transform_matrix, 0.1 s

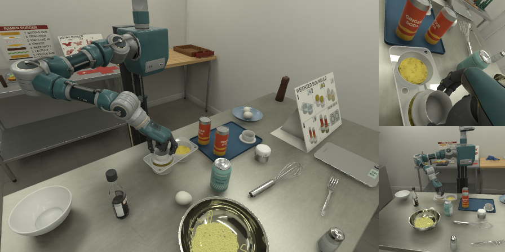R 460 -286 89, 0 -1 -100, 77 63 0, 53, tips 15 13 124, 24 80 125, 6 81 125, -10 43 56, -22 42 51. Base. Camera 887 -652 568, -52 65 -55, 77 64 3
matrix: -0.633 0.774 0.000 0.460 0.774 0.633 -0.006 -0.286 -0.005 -0.004 -1.000 0.089; gripper: 0.053; thumb: 0.015 0.013 0.124; index: 0.024 0.080 0.125; middle: 0.006 0.081 0.125; ring: -0.010 0.043 0.056; little: -0.022 0.042 0.051
base: 0.000 0.000 0.000

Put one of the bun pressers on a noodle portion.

matrix: -0.633 0.774 0.001 0.461 0.774 0.633 -0.006 -0.286 -0.005 -0.003 -1.000 0.073; gripper: 0.038; thumb: 0.016 0.024 0.123; index: 0.022 0.074 0.124; middle: 0.006 0.075 0.124; ring: -0.010 0.044 0.055; little: -0.021 0.042 0.051
